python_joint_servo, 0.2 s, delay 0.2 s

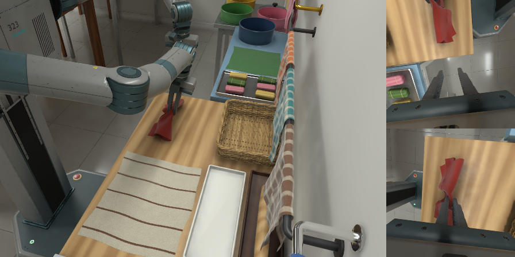R joints 80 -9 -99 77 92 -81 -5, 494 190 880, -17 0 -99, 99 0 -17, 11. L joints 101 72 -118 121 84 -73 -40, 471 414 927, 1 0 -100, -100 0 -1, 44. Torso joints 754. Base. Camera 779 -694 1616, -16 73 -67, 97 24 3
right.servo_j([1.404, -0.152, -1.722, 1.336, 1.610, -1.418, -0.083])
right.gripper.move(0.011)
left.servo_j([1.770, 1.250, -2.056, 2.119, 1.461, -1.278, -0.704])
left.gripper.move(0.044)
torso.move(0.754)
base.move(0.000, 0.000, 0.000)

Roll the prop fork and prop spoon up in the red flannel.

right.servo_j([1.398, -0.153, -1.727, 1.336, 1.598, -1.410, -0.080])
right.gripper.move(0.009)
